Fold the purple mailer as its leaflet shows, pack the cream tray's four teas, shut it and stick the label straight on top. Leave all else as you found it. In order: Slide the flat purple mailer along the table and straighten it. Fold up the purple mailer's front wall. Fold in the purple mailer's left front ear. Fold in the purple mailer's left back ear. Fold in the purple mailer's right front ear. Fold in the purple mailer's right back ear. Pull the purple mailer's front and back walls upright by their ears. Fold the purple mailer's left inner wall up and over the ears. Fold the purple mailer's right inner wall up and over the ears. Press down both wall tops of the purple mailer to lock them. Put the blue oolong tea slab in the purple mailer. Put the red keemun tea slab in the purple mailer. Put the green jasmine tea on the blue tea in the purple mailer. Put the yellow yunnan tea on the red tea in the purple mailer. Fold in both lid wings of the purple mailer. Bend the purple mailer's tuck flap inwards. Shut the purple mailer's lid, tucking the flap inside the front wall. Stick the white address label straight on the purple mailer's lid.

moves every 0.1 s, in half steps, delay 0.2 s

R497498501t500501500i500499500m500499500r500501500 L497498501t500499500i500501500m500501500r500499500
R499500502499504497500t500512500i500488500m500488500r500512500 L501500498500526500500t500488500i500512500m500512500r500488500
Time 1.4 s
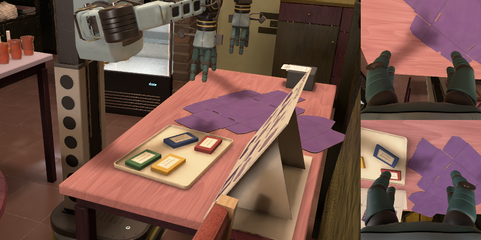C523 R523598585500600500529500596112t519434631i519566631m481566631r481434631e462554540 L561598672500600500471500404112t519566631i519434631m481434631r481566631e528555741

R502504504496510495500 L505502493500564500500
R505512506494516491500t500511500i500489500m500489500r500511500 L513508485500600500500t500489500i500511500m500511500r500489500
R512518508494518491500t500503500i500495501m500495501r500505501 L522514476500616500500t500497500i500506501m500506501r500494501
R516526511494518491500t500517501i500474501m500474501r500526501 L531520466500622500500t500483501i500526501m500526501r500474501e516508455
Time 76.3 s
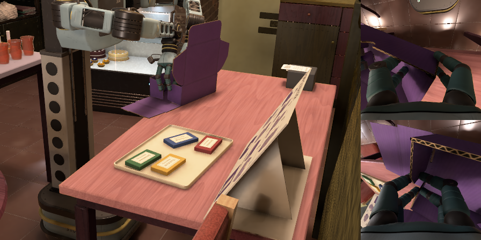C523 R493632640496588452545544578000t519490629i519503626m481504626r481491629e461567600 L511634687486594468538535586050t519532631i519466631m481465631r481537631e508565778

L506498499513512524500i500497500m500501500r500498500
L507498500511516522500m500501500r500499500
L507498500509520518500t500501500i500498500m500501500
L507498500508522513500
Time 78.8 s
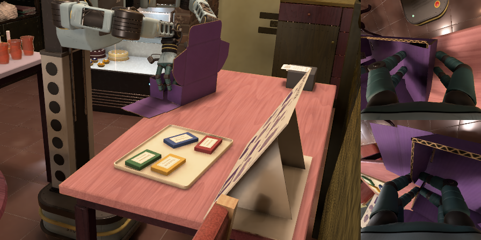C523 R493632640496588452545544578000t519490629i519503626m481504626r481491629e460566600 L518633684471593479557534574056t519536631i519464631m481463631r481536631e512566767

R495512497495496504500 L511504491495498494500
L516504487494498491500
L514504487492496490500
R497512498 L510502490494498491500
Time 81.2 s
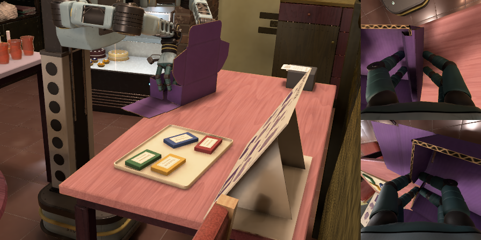C523 R492632640497587450544546577000t519489629i519503626m481504626r481490630e461563602 L525638685492599489562514577032t519510631i519462631m481462631r481512631e514564763

Lt500493497i500510499m500510499r500492496
Lt500482491i500528494m500528494r500477487
Lt500474484i500543485m500543485r500465474
Lt500475484i500540483m500540483r500464472
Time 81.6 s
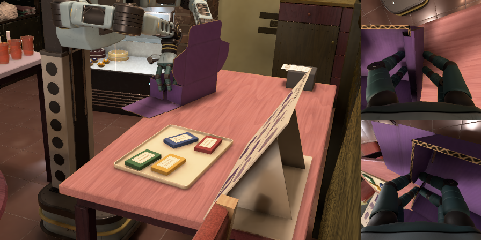C523 R493632640497587450544546577000t519489629i519503626m481504626r481490630e461563602 L525638685492599489562513577029t519509631i519465631m481465631r481509631e514564763

Li500537485m500537485
Lm500534485
Lt500479486i500527488m500527488r500468474
Lt500483489i500522490m500522490r500472478
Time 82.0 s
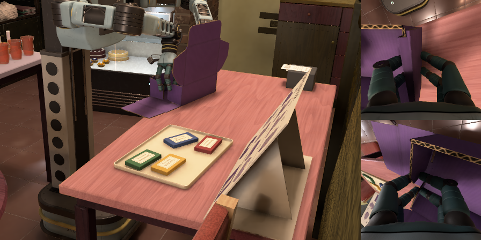C523 R493632640497587450544546577000t519489629i519503626m481504626r481490630e461563602 L525639686492599490562513577004t519502627i519482628m481482627r481502627e513565763

L493496493499498502500
L484496499499492502500
L473496508499486502500
L461496514500480500500
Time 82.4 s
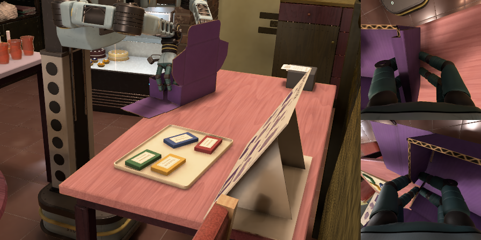C523 R493632640497587450544546577000t519489629i519503626m481504626r481490630e461563601 L525639686492599490561513578003t519502627i519482628m481482628r481502627e513564763

L454496521500478500500e491490530
L450496523500476500500
Ri500472479m500471478 L449498521500478500500
L461498514499482502500
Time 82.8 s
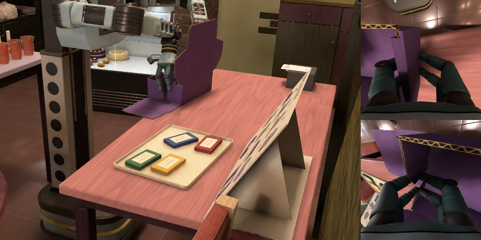C523 R492632640496587450543546577000t518490629i519502625m481504626r481490630e461563601 L519639689493599488552513584003t519501627i519482628m481482628r481501627e512564767

L472502505499486502500
L484506499
R499510494500500500500t501520489i500478485m500477485r500530480 L489508495
R497506493508500498500t500507497i500492496m500492496r500511495 L493506493t500484490i500523489m500524489r500473479
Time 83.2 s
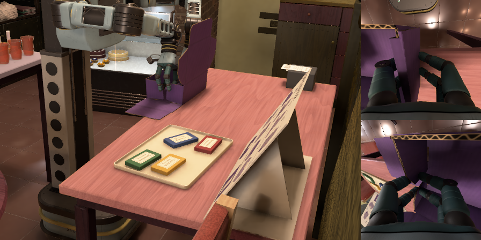C523 R492632640496587450543547578000t518490629i519502625m481503626r481490630e461564601 L513639692494599487543514589003t519501627i519482628m481482628r481501627e511563771

R495502489518500498500t500499500i500501500m500501500r500499500 L493504493502500501500
R492494487526500498500t500497500i500503500m500503500r500497500
R489480488533500494500t500500499i500501500m500501500r500500499 L493504493503500499500
R485452487551498482500t500499499i500502500m500503500r500499499e415484412 L493504493513500495500
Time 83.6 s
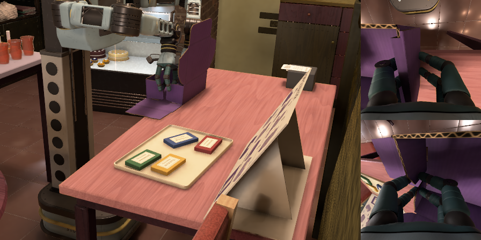C523 R492632640497589455543541580000t518488630i519503625m481504626r481488630e460564599 L513640692494599487542514590003t519501627i519482628m481482628r481501627e511564771

R482428487569494470500t500494500i500507501m500508501r500494500e372484389 L493504493525500488500
R476426481576494465500t501478501i500527504m500527504r500479501 L493504493534500482500
R470444469571494464500t501468502i500538505m500537505r500468502 L492506490538500480500
R450470439555498470500t501462501i500545504m500544504r500461501 L492508490540500481500
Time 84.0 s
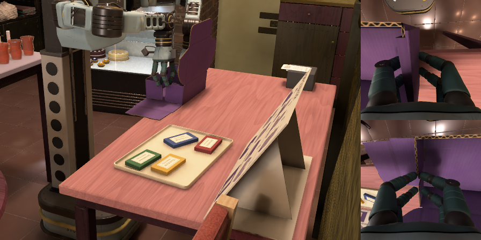C523 R490624638508599486543509590008t518484629i519508626m481509627r481485630e447562585 L513639691498600496542505591003t519501627i519482628m481482628r481501627e512562768

R426490403542500475500t500467501i500538502m500537502r500463500 L492508490540500481500
R402504364533500481500i500529500m500528500r500474499 L492510490540500481500t500482487i500524489m500524488r500471476
R386510338529502483500t500488499r500485499 L492512490540500481500
R386516331527502485500m500508499e261500561 L494514491540500481500
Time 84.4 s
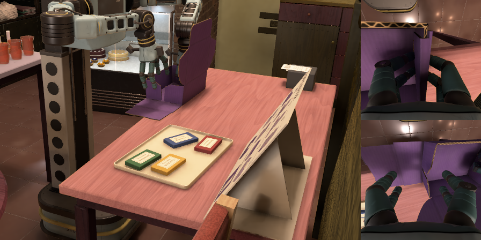C523 R481619628525595518540473587096t519441632i519554632m481554632r481444632e414565570 L512639691509598518541480589003t519503628i519484626m481484627r481503628e515559754

R395522339527502485500e317500575 L495514494537500485500i500521491m500521491
R418544370527502485500e383506560 L496512495527502489500e491506435
R442570401526502484500 Le493500461
R466606437524502487500
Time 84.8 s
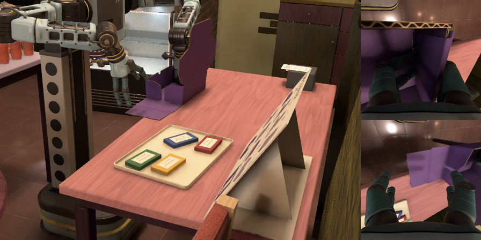C523 R463622600534588534537454581112t519434631i519566631m481565632r481434631e372565577 L512639690518590539537457582003t519505629i519486625m481486625r481505629e514560739

R479630461520502489500
R489628480512502494500
R495606494 L497512498507500497500
R498566499
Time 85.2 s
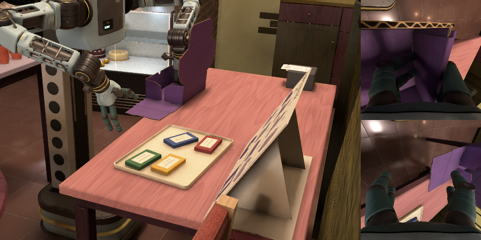C523 R458639590542578546533440573112t519434631i519566631m481565631r481434631e365567581 L512639690519589540538455581003t519505629i519486625m481486625r481505629e514559736

R499532502
R500510500
hold
hold
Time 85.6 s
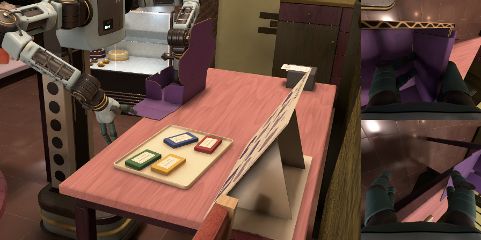C523 R457650589543578546533439572112t519434631i519566631m481565631r481434631e370568578 L512639690519589541537455581003t519505629i519486625m481486625r481505629e514559736

hold
hold
R501500498
hold
hold
R501500498
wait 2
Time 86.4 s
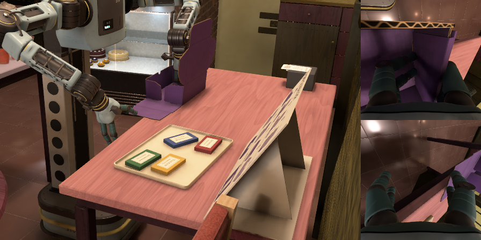C523 R457650589542578546533439572112t519434631i519566631m481565631r481434631e370568578 L512639690519589541537455581003t519505629i519486625m481486625r481505629e514559736

hold
R498516496
R497534493
R494552491
R496558492
R503556509i500493503
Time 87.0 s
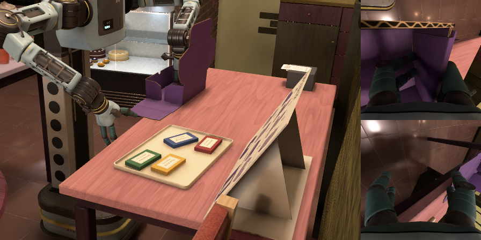C523 R457654588542578546533439572112t519434631i519569630m481565631r481434631e372568577 L512639690519589541537455581003t519505629i519486625m481486625r481505629e514559736

R512542528i500486507
R514510536i500478511
R515476537i500473513
R516444540i500472512
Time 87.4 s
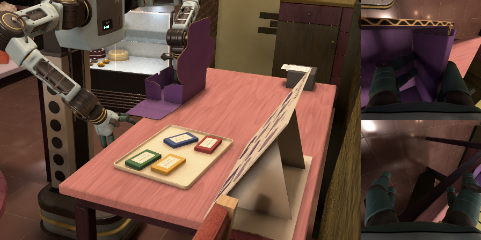C523 R457659588545574550532435569112t519434631i519583622m481565631r481434631e376569575 L512639690521589540536455581003t519506629i519487625m481487625r481506629e514559736

R516424543i500475509
R521416544
R524414546i500503500 L497512498
R528412551493502507500i500518498
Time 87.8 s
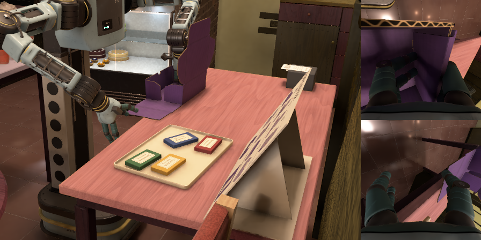C523 R459648593543575550531435570093t519434631i519543636m481565631r481434631e372568577 L512639690520589540537455582003t519506629i519487625m481487625r481506629e514559736

R533416562499498509500i500532496
R542428573502494511500i500544493
R550442583504492512500i500553490
R556452580505490513500i500527492
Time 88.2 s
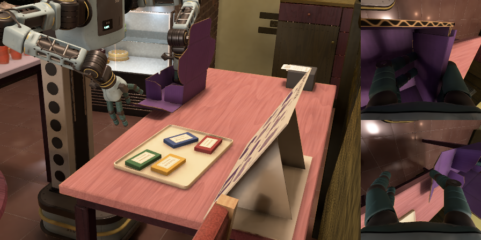C523 R462633600539578549532439572081t519434631i519530637m481565631r481434631e368566579 L512639690519589540537455581003t519506629i519487625m481487625r481506629e514559736

R558456574507490515500i500506498
R561464574506490512500i500496501
R562472572506492509500
R557482569i500497501
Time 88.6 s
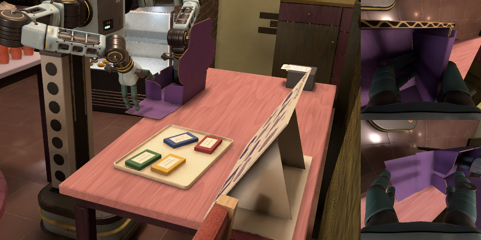C523 R472625614529580553534439572112t519434631i519570630m481565631r481434631e379567574 L512639689519589541537455581003t519506629i519487625m481487625r481506629e514559736

R550488561t500506501i500493501m500495500r500506500
R540494555503500499500t500513501i500487501m500489500r500512500
R533496550504500498500t500512500i500488500e551494494
R527498545505500496500t500510499i500489499m500490499r500510499e538496497
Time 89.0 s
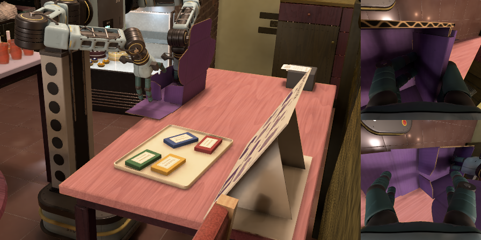C523 R481622626525579555533439572111t519437631i519564631m481563632r481437632e395568570 L512639689519589541537455581003t519506629i519487625m481487625r481506629e514559736

R523500540505500496500t500510499i500490499m500490499r500510499
R519500535507500497500t500511500i500489500m500490500r500511500
R519500533507500497500t500512500i500488500m500489500r500512500
R517502529504500498500t500511500i500488500m500488500r500512500
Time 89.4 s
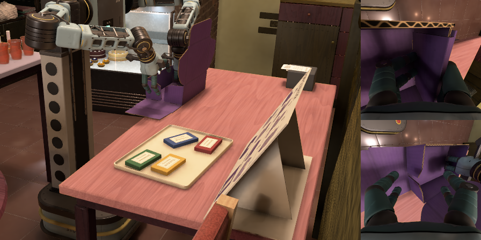C523 R486622633526578557533437570083t519452631i519550631m481550631r481450631e403567569 L512639689519589541537455581003t519506629i519487625m481487625r481506629e514559735

R513508526497500501500t500505500i500495500m500490500r500505500
R511516522487500505500t500503500i500495500m500496500r500505500
R508524520476500510500i500498500r500502500
R509530516468500514500t500505500i500493500m500495500r500507500
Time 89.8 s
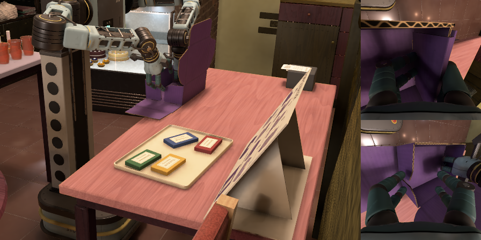C523 R489622638526577558532436570061t519463631i519539631m481538631r481461631e408568570 L512639689519589541537455581003t519506629i519487625m481487625r481506629e514559735

R506534512465500515500t500501500i500498500m500498500r500502500
R504536508468502514500t500504500i500495500m500494500r500505500
R503536507473502511500t500499500i500501500m500500499r500499500
R502536504479500510500m500501500
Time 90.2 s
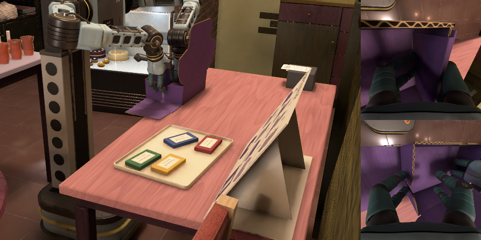C523 R490628641520588543537452580054t519465631i519535631m481536631r481465631e418567571 L512639689519589541537455581003t519506629i519487625m481487625r481506629e514559735

R501530503483500507500t500498500e538494512
R500520500488500506500
hold
hold
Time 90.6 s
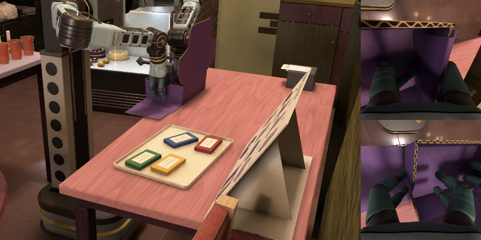C523 R490634641515594532539465585055t519465631i519536631m481536631r481464631e426567573 L512639689519589541537455581003t519506629i519487625m481487625r481506629e514559735

hold
R500496522508500496500
R498492542516502491500
R497492557522502489500
R495492560522500489500
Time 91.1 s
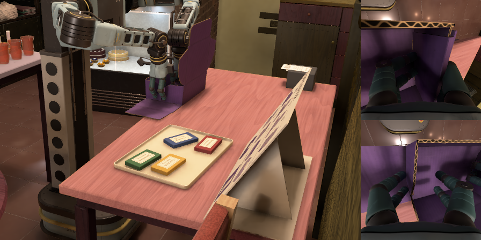C523 R490634642514594531540466585056t519464631i519536631m481536631r481464631e428566574 L512639689519589541537455581003t519506629i519487625m481487625r481506629e514559735

R491496555518500491500
R485498546513500495500
R483500532507500497500
R486500520
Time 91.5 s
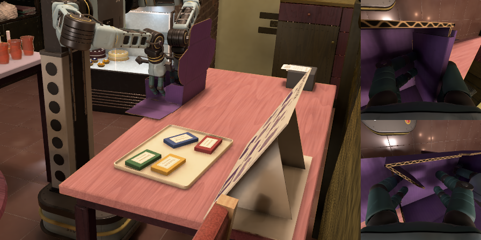C523 R489633652520589542538454580057t519463631i519536631m481536631r481464631e428568574 L512639689519589541537455581003t519506629i519487625m481487625r481506629e514559735

R492500512
R499500502t500502500
R510500478496500502500
R520502453492500504500
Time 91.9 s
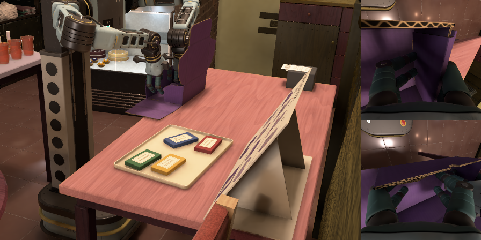C523 R487633656521587544537451579057t518463631i519536631m481536631r481464631e428569574 L512639689519589541537455581003t519506629i519487625m481487625r481506629e514559735

R515502433487502505500
R505504423479502505500e480480491
R503502429479504502500
R511500442484504499500t500499500
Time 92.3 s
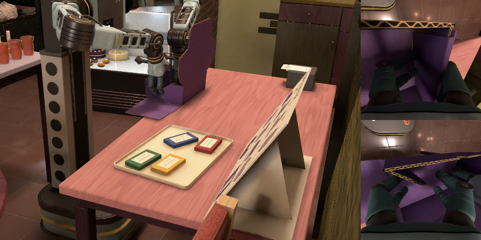C523 R489633650519589541538455581055t518465631i519536631m481536631r481464631e427568573 L512639689519589541537455581003t519506629i519487625m481487625r481506629e514559735

R533498460490504498500r500501500
R550496477495502497500
R548496509501500496500
R537496535507500493500
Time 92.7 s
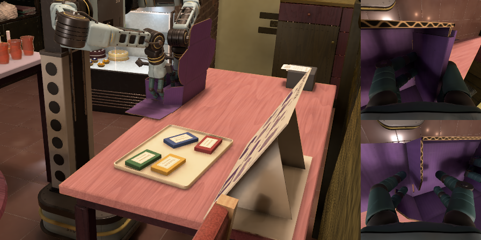C523 R491633639520593532540463584056t518464631i519536631m481536631r481463631e424566573 L512639689519589541537455581003t519506629i519487625m481487625r481506629e514559736

R531498546511504484500r500501500
R538498543512508476500
R542500531509508477500
R540500520505508482500
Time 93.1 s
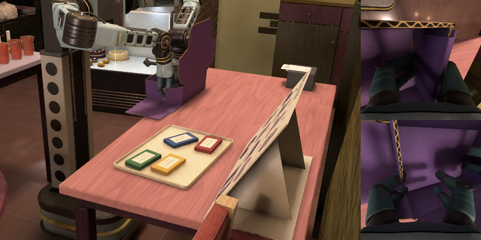C523 R499633642524591534539459583056t518464631i519536631m481536631r481464631e429567574 L512639689519589541537455581003t519506629i519487625m481487625r481506629e514559736

R533500508502506487500
R524500504500504490500
hold
R501498498
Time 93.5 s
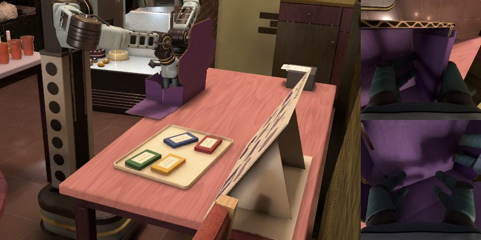C523 R506633647536586536538452579056t518464631i519536631m481536631r481464631e432569576 L512639689519589541537455581003t519506629i519487625m481487625r481506629e514559736

R476490496500496507500
R455478488499494516500
R446460477496492524500r500499500e473470486
R446444465491492523500e469464488
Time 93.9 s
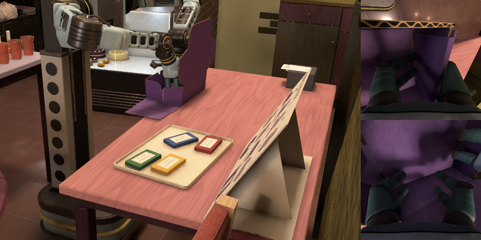C523 R506632647537586535537451579056t518464631i519536631m481536631r481464631e432569576 L512639689519589541537455581003t519506629i519487625m481487625r481506629e514559736

R438438457492496512500e442466482
R423444449496500499500t500494500i500506500m500506500r500494500
R408464429501502491500t500481500i500518500m500518500r500482500
R401482404505504489500t500471500i500529500m500529500r500471500
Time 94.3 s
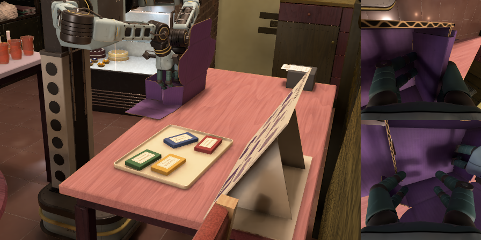C523 R497624641526591533539458582056t518464631i519536631m481536631r481464631e426563573 L512639689519589541537455581003t519506629i519487625m481487625r481506629e514558735

R394498375508502491500r500474499
R389506358510502492500t500486499i500516499r500484499
R391510349512502494500
R395514349510502492500e340516569
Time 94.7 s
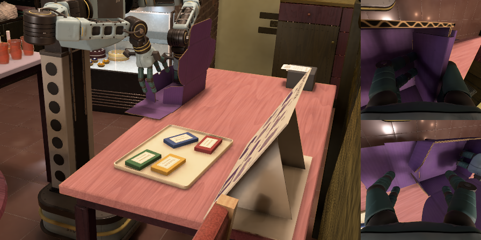C523 R481619626532588535538454581106t518438632i519560632m481560632r481440632e397565570 L512639689519589541537455581003t519506629i519487625m481487625r481506629e514559735

R409518364510502492500e383516563
R428528387511502491500e421516550
R448570413511502491500e465512527
R466614437511502491500e494508505
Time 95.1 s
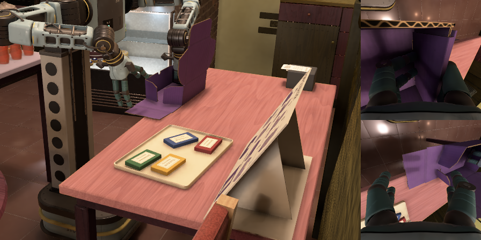C523 R464621601537584540536447577112t518433631i519566631m481566631r481434631e367568580 L512639689519589541537455581003t519506629i519487625m481487625r481506629e514559736

R479636464e518506488
R490628483504502498500
R495596497500502500500
R497562501
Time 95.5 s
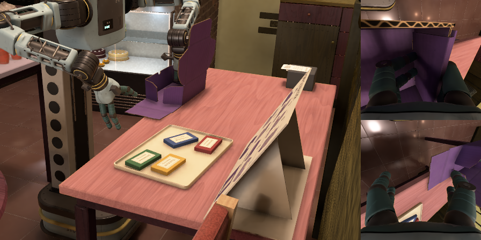C523 R457637589542578546533439572112t518433631i519566631m481566631r481434631e364570582 L512639689519589541537455581003t519506629i519487625m481487625r481506629e514559736

R499532502
hold
hold
hold
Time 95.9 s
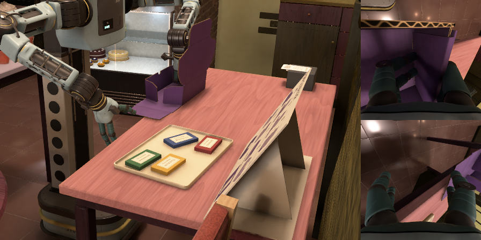C523 R456650588543578546534439572112t518433631i519566631m481566631r481434631e368570579 L512639689519589541537455581003t519506629i519487625m481487625r481506629e514559736

hold
hold
hold
R502498501
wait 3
R504448505488472492500t500506500i500494500m500494500r500506500
R505400506477442484500t500513500i500488500m500488500r500512500
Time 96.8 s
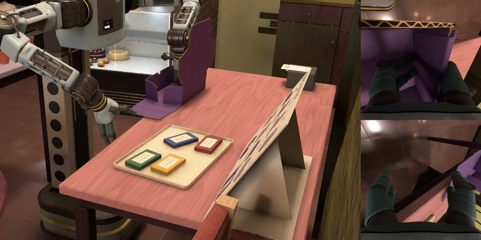C523 R456650588543578546534439572112t518433631i519566631m481566631r481434631e369570579 L512639689519589541537455581003t519506629i519487625m481487625r481506629e514559735

R509378511466418479500i500488500r500512500
R516394519461410475500t500511500i500489500m500490500r500511500
R538434541458404476500t500512500i500489500m500490500r500511500
R562470565457398475500t500512500i500489500m500490500r500511500
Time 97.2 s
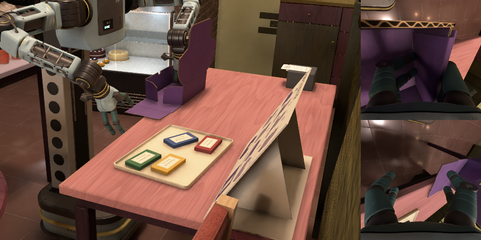C523 R457638589536580547509446584096t518444631i519557631m481557632r481443631e367569580 L512639689519589541537455581003t519506629i519487625m481487625r481506629e514559735

R588498595457396475500t500511500i500489500m500490500r500511500
R601508614458396473500t500504500i500490500m500490500r500510500
R599512620458396473500t500504500i500496500m500497500r500504500e662476464 Le497508486
R590516616458402473500t500503500i500496500m500497500r500504500e662476481
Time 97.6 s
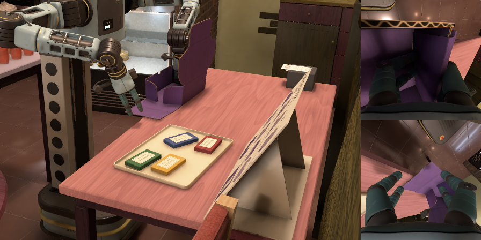C523 R466630598522588543452471583071t518458631i519545631m481546632r481455631e379568574 L512639689519589541537455581003t519506629i519487625m481487625r481506629e514559735

R569524601466430482500t500501500i500499500m500500499r500501500e642480496
R550532586479464492500i500500499m500498500r500500499
R536528574486490500500i500501500r500499500
R531520568491500503500t500493500i500506500m500505500r500494500
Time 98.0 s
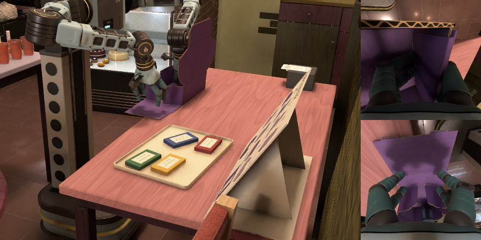C523 R481633618513594530411497546062t518461631i519539631m481541632r481461631e406564569 L512639689519589541537455581003t519506629i519487625m481487625r481506629e514559736

R528510561493502503500t500489500i500511500m500510500r500489500
R527504555493500503500
R523502548493500503500m500508500r500491500
R519500543493500503500t500495500i500506500m500509499r500490499
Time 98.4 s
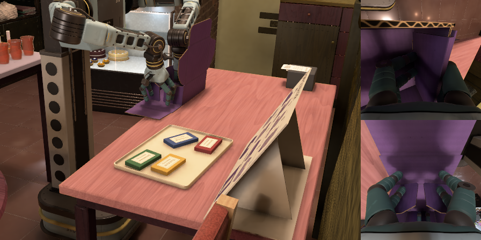C523 R487637630511597524409500542072t518455631i519544631m481544632r481457631e422563572 L512639689519589541537455581003t519506629i519487625m481487625r481506629e514559736

R517500536t500486500i500515500m500520498r500479498e543488518
R514500529497500501500m500521497r500479497e538494519
R511502522497500501500m500520496r500480496e530494516
R509502518m500513496r500487496
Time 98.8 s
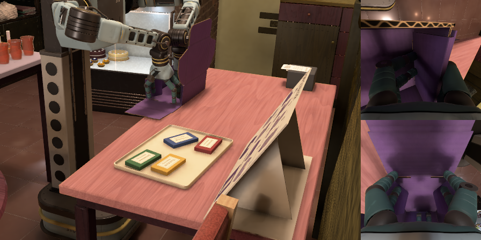C523 R490637637509598520409500542092t518446632i519554632m481554632r481445631e432562576 L512639689519589541537455581003t519506629i519487625m481487625r481506629e514559736

R507500517497500501500m500513496r500486495
R507502515m500514495r500485494
R505502513m500515494r500484493
Rt500505500i500494500m500506496r500493496
